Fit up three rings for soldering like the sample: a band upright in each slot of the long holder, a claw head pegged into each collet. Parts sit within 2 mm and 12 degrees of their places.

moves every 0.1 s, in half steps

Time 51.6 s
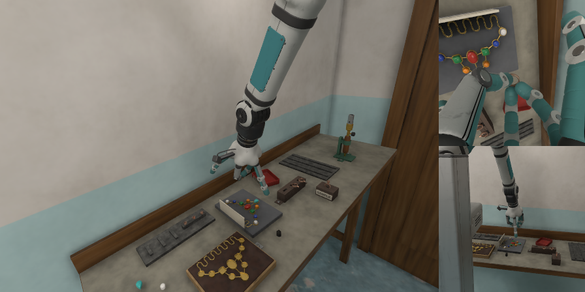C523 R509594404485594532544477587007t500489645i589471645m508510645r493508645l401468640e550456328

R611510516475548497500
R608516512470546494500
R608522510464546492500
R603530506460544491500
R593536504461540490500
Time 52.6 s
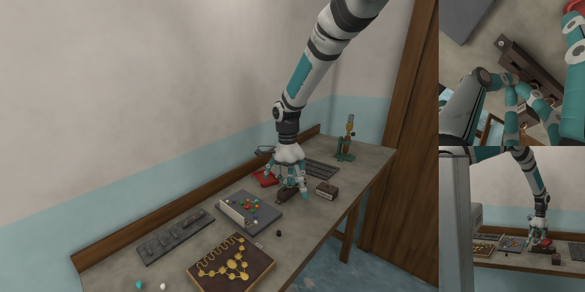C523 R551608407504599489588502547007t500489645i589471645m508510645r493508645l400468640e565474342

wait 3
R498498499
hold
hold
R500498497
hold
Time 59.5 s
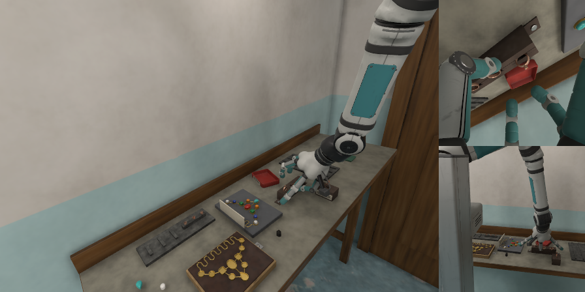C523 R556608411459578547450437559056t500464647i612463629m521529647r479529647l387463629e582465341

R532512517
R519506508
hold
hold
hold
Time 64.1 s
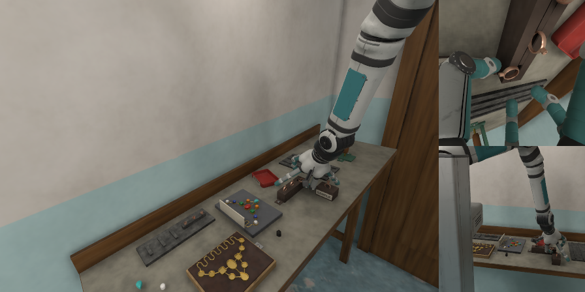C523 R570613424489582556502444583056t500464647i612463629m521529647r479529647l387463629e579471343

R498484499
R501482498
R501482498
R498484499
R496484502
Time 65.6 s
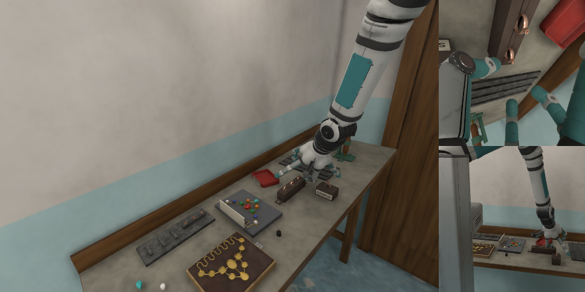C523 R570605424489582556502444583056t500464647i612463629m521529647r479529647l387463629e580464340

hold
hold
R502482487t500505500m498497500r502497500
R498468474t500508500m496494500r504494500
R477464467503494500500t500510500m494492500r506492500
R450472463503488500500t500511500m493491500r507491500
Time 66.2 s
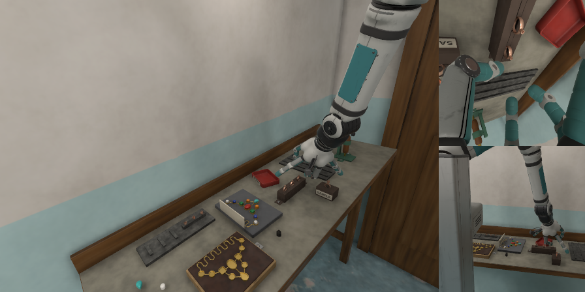C523 R569600420488582556500443582043t500472647i612463629m518524647r482524647l387463629e579458337

R425480460501484498500t500509500m493490500r507490500
R407486459501480496500m497495500r504495500
R399488459501478496500t500504499m497495499r503496499
R398492461500478497500t500505498i499500501m498497498r502497498l501500501
R398496465500478497500t500502500i501500500m499498500r501498500
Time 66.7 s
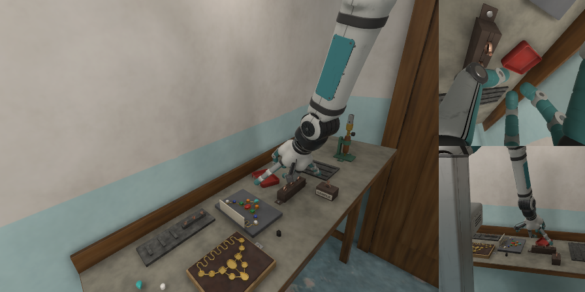C523 R544597409481582554484443581021t500482646i612463629m511515646r489515646l387463629e566453332

R398498468496478495500t500501499i500500501m499499499r501499499
R398498468493478493500t500504498i497501503m497497498r503497498l502501502
R398500468490480490500t500499500i499500500m499500500r501500500l500501500
R398502468485480487500i501500499r499501501l499500499
R397502469480480486500
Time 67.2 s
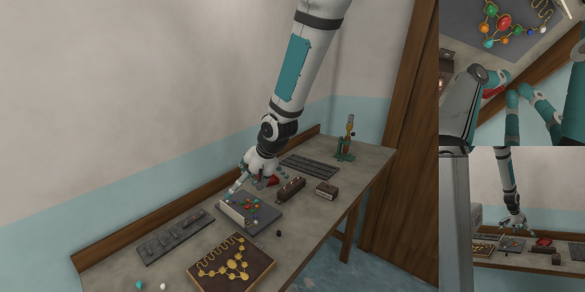C523 R516597401479588543463452580018t500483646i610464632m510514646r490514646l388464630e552454327

R395504468477480484500t500499501
R394508467472480481500i504499496
R394512470468480480500
R397516472468480480500
R406522473471482479500i503499497
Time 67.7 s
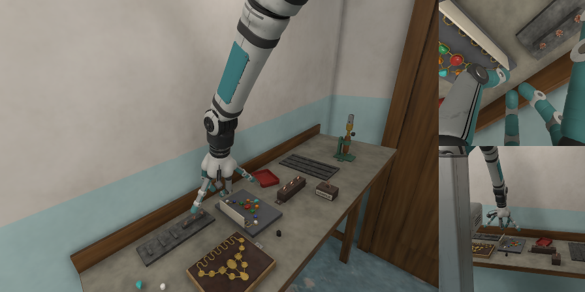C523 R487601392490598515442482579019t500482647i611464631m510514646r490514646l387463629e536466325

R420528475472486481500
R448532483479490488500
R476534493491494496500
R492522497
R501506498500500500500
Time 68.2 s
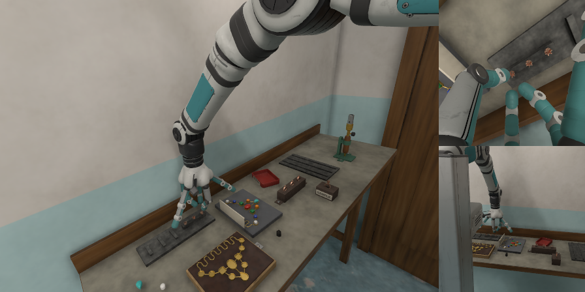C523 R474609388500600500435500576019t500482647i611464630m510514646r490514646l387463629e527484326

hold
hold
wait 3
R504498501
hold
hold
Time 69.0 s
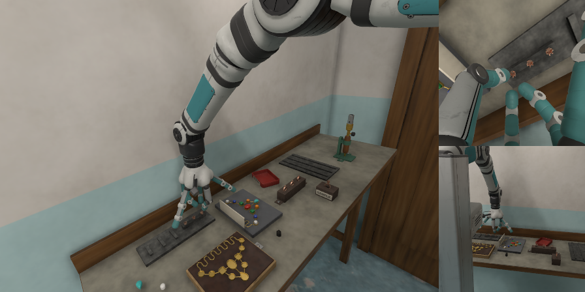C523 R474609388500600500435500576019t500482647i612464630m510514646r490514646l387463629e527484326

hold
R502512501
R502526501
R503528500
R503520500
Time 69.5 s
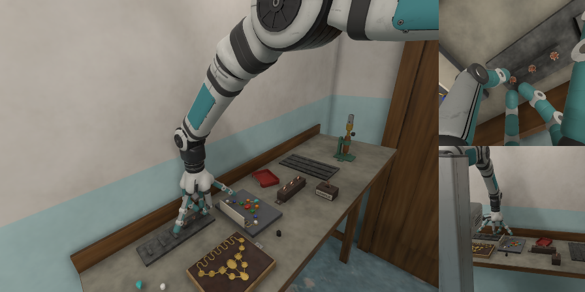C523 R474614388500600500435500576019t500482647i612464630m510514646r490514646l387463629e527488327

R503514500
R501512498
R501508498
hold
R503498500
Rt500502500i501499499m500499500r501499500
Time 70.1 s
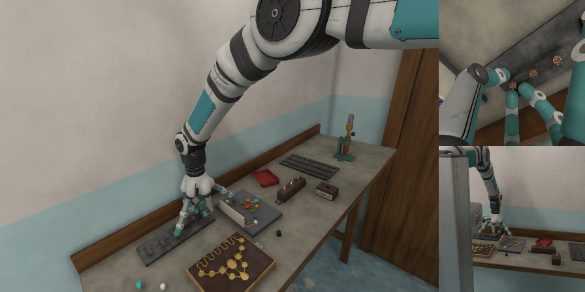C523 R474617388500600500435500576019t500482647i612464630m510514646r490514646l387463629e527490327

Rt500505500m498496500r503496500
Rt500505500
Rt500505500i501500499m497496500r503496500
Rt500505500m497496500r503496500
Rt500505500m499500500r500499500
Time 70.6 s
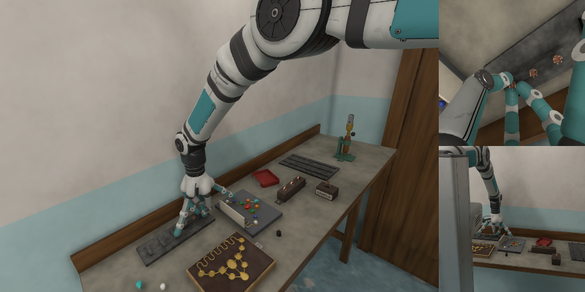C523 R474617388500600500435500576009t500489647i612464630m508511647r492511647l387463629e527490327

Rt500502499m499499499r501498499
Rt500504497i500500499m497496497r503496497l502501502
Rt500507495i497501502m495493495r505493495l506502505
Rt500508495i495502505m495492495r506492495
Ri495502504l506502505
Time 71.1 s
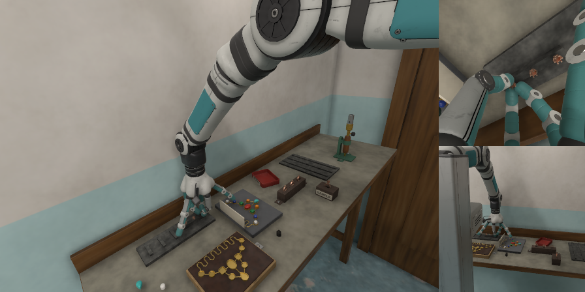C523 R474617388500600500435500576007t500491646i606466636m507510646r493510647l392465633e527490327

Ri496501503l506502505
Ri496501503l506502505
R502494501t500507496i495502504l506502504
R502490501i496501502l506502504
R503486500i499500501l507502504
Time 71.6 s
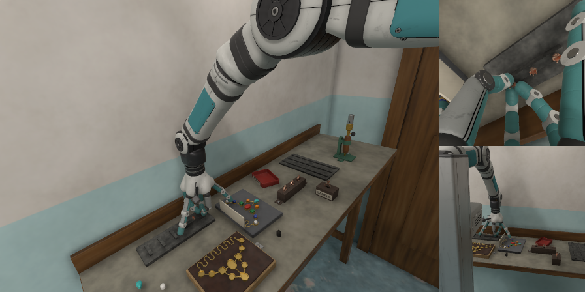C523 R474616388500600500435500576006t500490646i598468641m507510646r493509647l401468640e527490327

R501482498m495494496l507502504
R501474498r505494496l507502504
R503472500
R503480500l504501502
hold
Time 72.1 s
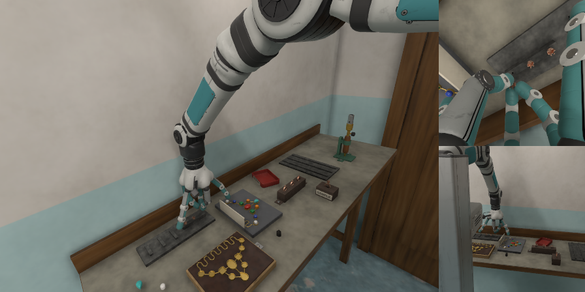C523 R474611388500600500435500576006t500490646i598468641m507510646r493509647l409470644e527485327

hold
hold
R527486514508500506500
R554472531518498513500
R574462544523498516500
R585462550526500516500
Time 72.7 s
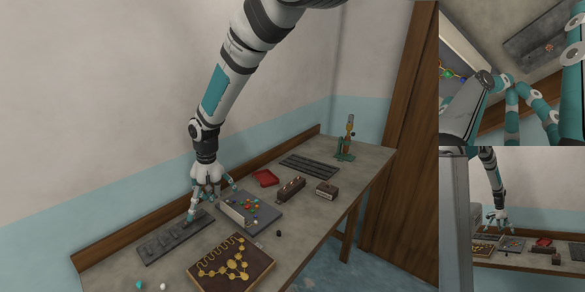C523 R483606394492599511435487575006t500490646i598468641m507510646r493509647l410471645e533474328

R590464553527500514500
R591468551525498513500
R592472550520498509500
R593476548517500504500
R597480543512500501500
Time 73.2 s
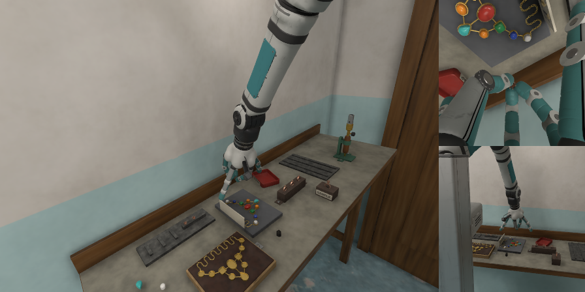C523 R508598409482593531437465569006t500490646i598468641m507510646r493509647l410471645e549461331

R600484538504500498500
R604488533499500494500
R604494529496500492500
R605498525487500491500i501500499r506494495l501501500
R606502520481500489500
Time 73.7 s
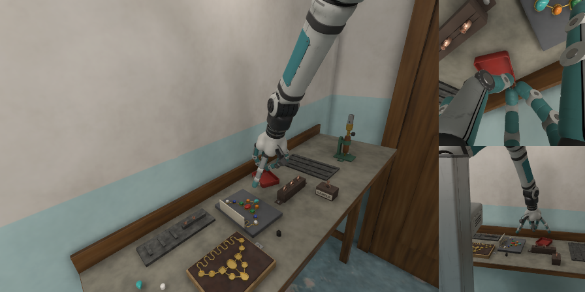C523 R536596418487595529435470569006t500490646i598468641m507510646r493509647l410471645e563460335

R605508517475498487500
R603512516471496485500
R597520514471498485500
R582528511475498487500
R553534505483498493500
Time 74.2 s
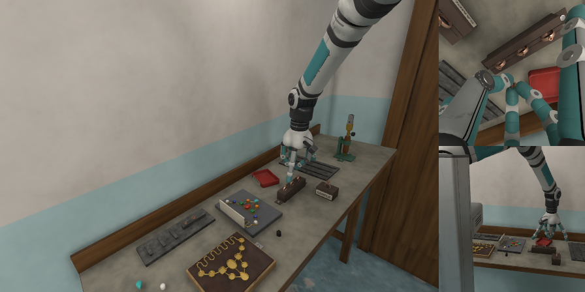C523 R563601422498600504431496572006t500490646i595469643m507510646r494509646l411471645e574472343

R524534500491500496500
R508520499
hold
hold
hold
hold
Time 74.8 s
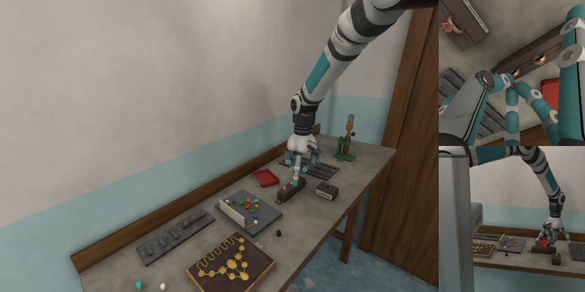C523 R566606423500600500431500572006t500490646i595469643m507510646r494509646l411471645e575478345

hold
R496498495
hold
hold
hold
R501502498
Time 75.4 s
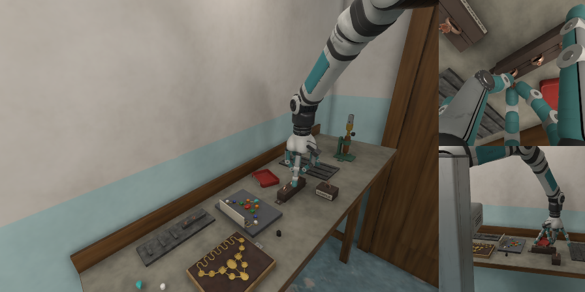C523 R565606423500600500431500572006t500490646i595469643m507510646r494509646l411471645e574477345

R503506500
R503506500
R501504498
R500504497
R500504497
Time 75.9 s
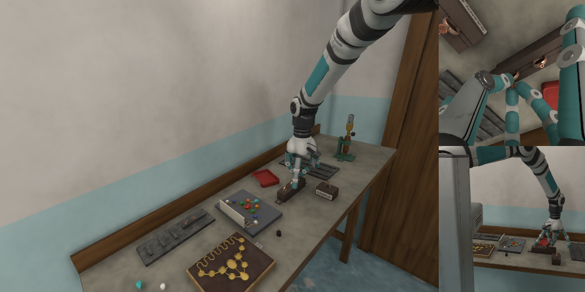C523 R566608423500600500431500572006t500490646i595469643m507510646r494509646l411471645e575479346

R500502497
R500502497
hold
hold
Rt501505497m495495496r505496497
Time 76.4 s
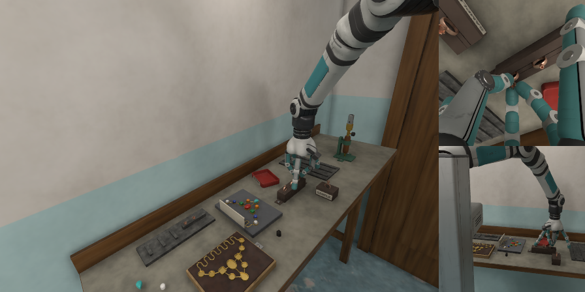C523 R566609423500600500431500572006t500490646i595469643m507510646r494509646l411471645e574480346

Rt501504498m495496497r504497497
Rt501503498i504499497m496497498r503497498
Rt500501499i501500499m499499499r501499499
Rt500501500i501500500m501500500r500500499
Rt500500499m501501500r500501500
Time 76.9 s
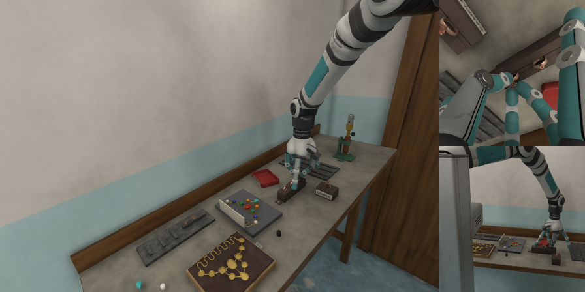C523 R566609423500600500431500572009t500489647i594470644m508510647r493510646l411471645e574480346

Rt500499500r500501500
Rm501501500r500501500
Rt500496500i503499498m502503500r498503500l496499498
R501498498t500495500i503499498m502504500r497503500
Ri507498495m502503500l491497495
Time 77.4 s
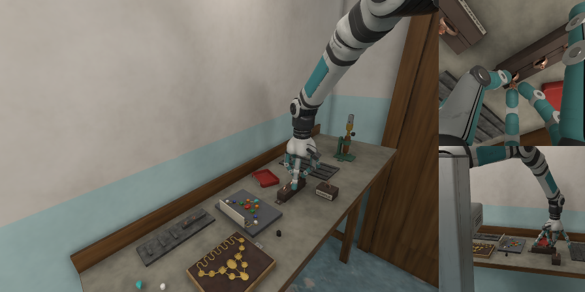C523 R566609423500600500431500572016t500485646i598468641m510514646r491513646l408471643e574480346

Ri510497493m501501500l488496493
R500494497t500499500i509497493l488496492
R500478497502500501500t500499500i509497493l490496493
R495460497504500501500i507497494l492497494
R477454494510498502500i505498495l494498495
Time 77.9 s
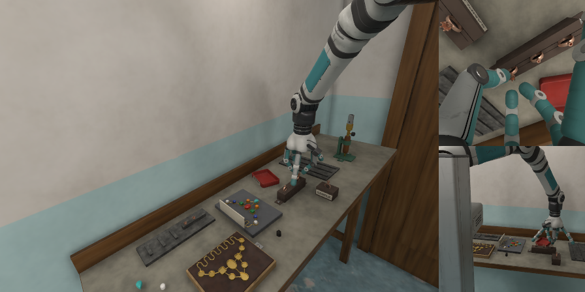C523 R565604423499600502431498572019t500483646i611464631m511514646r490514646l392465633e574476345

R456458489515496506500i503499497l494498495
R432462486523496509500
R409464483529494511500
R399468481531494512500i504499496
R400472479528494512500
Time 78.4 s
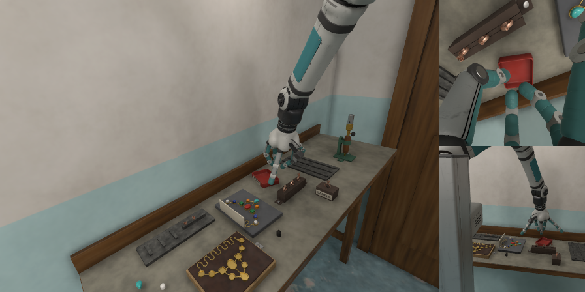C523 R542595420490596526428475565019t500483646i610464632m511514646r490514646l387463629e567461337

R401478477522492510500
R400482476516492509500
R399488473510490507500
R400492469504490505500
R402496463500490503500
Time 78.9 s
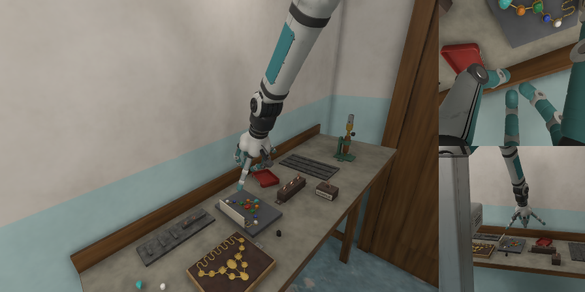C523 R514591413481592534425464556019t500483646i610464631m511514646r490514646l387463629e555456330

R404500455499490502500
R406506449496490499500
R410512447491490496500
R411516445486490492500
R415520443481490489500
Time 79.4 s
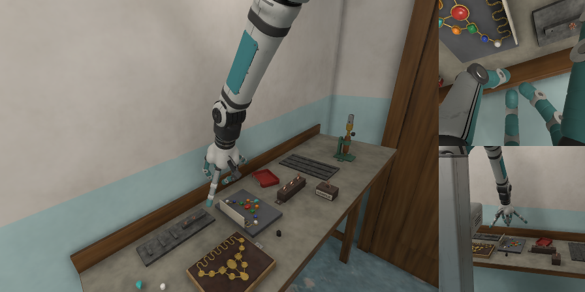C523 R491594400482595527420470552019t500483646i610464631m511514646r490514646l387463629e541460325

R416524442477492484500
R419528441474492482500
R426534446474492482500
R437538454475494483500
R460540470484496489500
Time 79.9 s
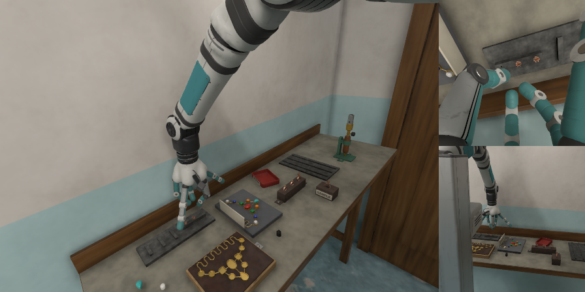C523 R470603385498600503413496550019t500483646i611464631m511514646r490514646l387463629e527477323

R483536483493498495500
R497520493498500499500
hold
hold
hold
hold
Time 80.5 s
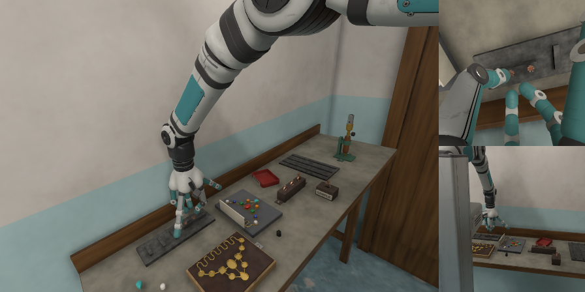C523 R468608382500600500413500549019t500483646i611464631m511514646r490514646l387463629e524484323

R503500502
R505500503
R506498502
hold
hold
hold
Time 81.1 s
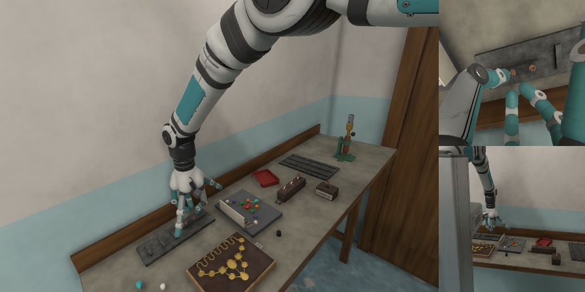C523 R468608383500600500413500549019t500483646i611464631m511514646r490514646l387463629e524484324

R501512498
R501526498
R503528500
R503522500
R503516500
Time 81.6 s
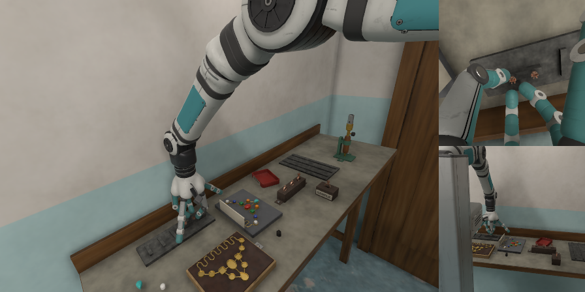C523 R468614383500600500413500549019t500483646i611464631m511514646r490514646l387463629e524488324

R504512498
R503506500
hold
hold
Rt500501500i502499498m499499500r501499500
Rt500505500m497496500r503496500
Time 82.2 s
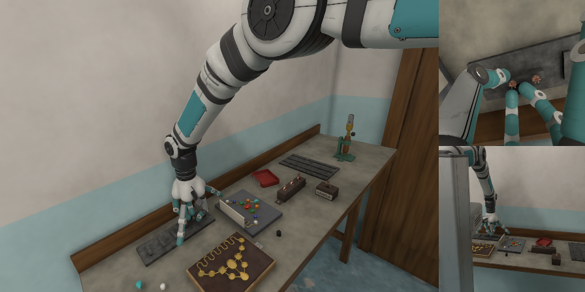C523 R468616383500600500413500549019t500483646i611464631m511514646r490514646l387463629e524490324

hold
Rt500505500m497496500r503496500
Rt500505500m497496500r503496500
Rt500505500m497496500r503496500
Rt500501499m499499499r501499499
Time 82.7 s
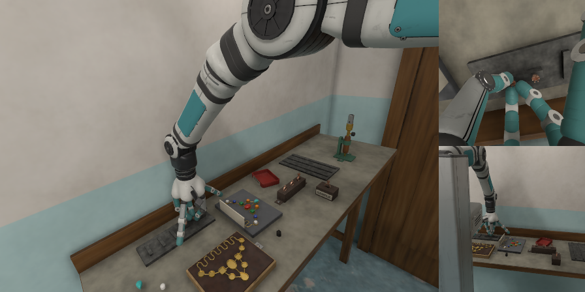C523 R468616383500600500413500549008t500489648i611464631m508510648r493509648l387463629e524490324

Rt500504497i501500499m497497497r503496497l503501502
Rt500506496i497501503m496496496r504495496l506502505
Ri495502504m496495497l506502505
Ri494502505l506502505
R503496500l506502505
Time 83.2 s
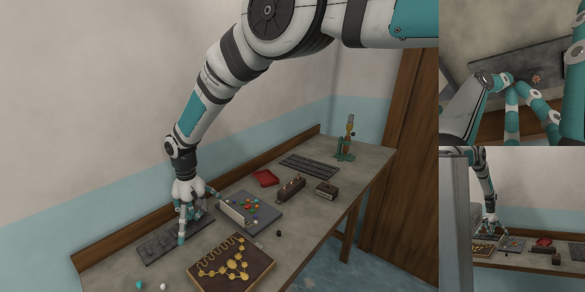C523 R468616383500600500413500549007t500489647i603467638m507509647r493509647l394466635e524490324

R503492500i499500501l506502504
R503486500l506502504
R503482500l506502504
R503474500
R501472498i499500500l505502503
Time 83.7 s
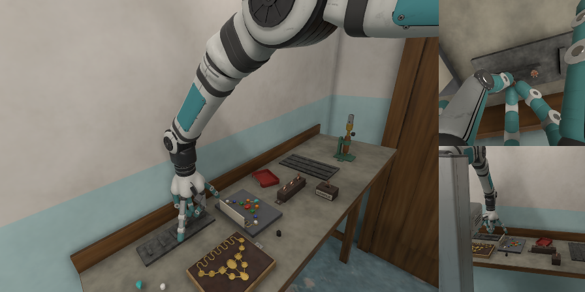C523 R468613383500600500413500549007t500489647i603467638m507509647r493509647l402468640e524487324

R501480498l505501503
hold
Ri496502503
Ri494502504
R508496503
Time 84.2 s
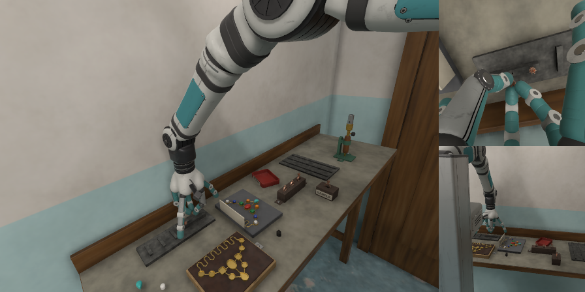C523 R468610383500600500413500549007t500489647i598468641m507509647r493509647l407469643e524485324

R527488514507500507500
R551480528515500513500
R575472540520500517500
R586470545525500517500
R589468547525500517500
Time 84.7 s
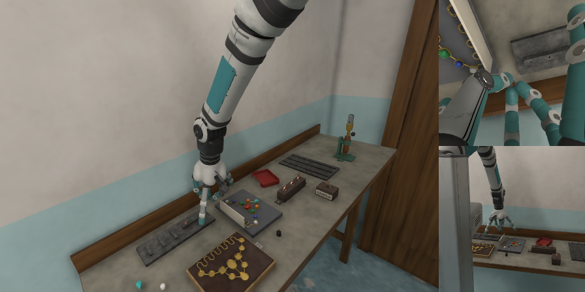C523 R485604393487598517414480547007t500489647i596469642m507509647r493509647l407469643e533470326

R589470547522500513500
R592472547519500508500
R592476543514502505500
R595478539509502501500
R597482536504502498500
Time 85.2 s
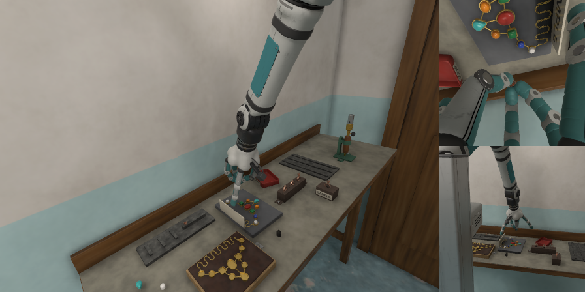C523 R509598405481594530416469544007t500489647i596469642m507509647r493509647l407469643e548460329

R599486533498502496500
R600490528495502494500
R600494524490500490500
R601498519482500487500
R601504519478500487500
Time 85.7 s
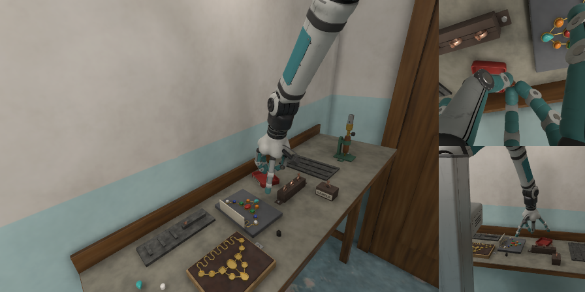C523 R537597412489597520414481548007t500489647i596469642m507509647r493509647l407469643e561459334

R599510518474500484500
R592518515473500486500
R580524512476500488500
R551530507484498491500
R523530502
